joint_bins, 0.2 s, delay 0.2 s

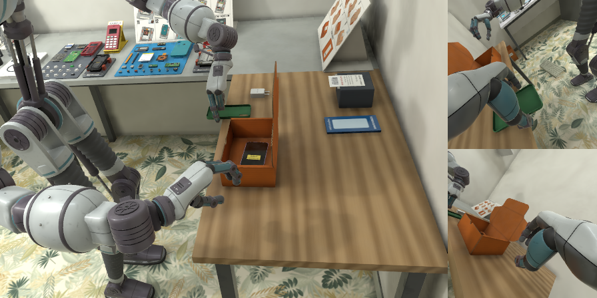R joints 1 19 18 103 98 -60 -76, 553 -304 873, 50 50 -71, 49 50 71, 39, tips 21 28 153, 30 87 155, 6 88 155. L joints 27 53 -43 108 80 -60 -60, 455 198 769, 0 0 -100, 0 100 0, 57, tips 21 -5 153, 21 -110 155, 9 -54 93. Torso joints 551. Base. Camera 718 -963 1531, -18 76 -62, 98 13 -11

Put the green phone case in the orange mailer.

128 128 128 128 128 128 128 85 128 128 128 128 128 128 128 128 128 128 128 128 128 128 128 128 121 128 128 128 128 128 128 128 128 128 128 128 128 128
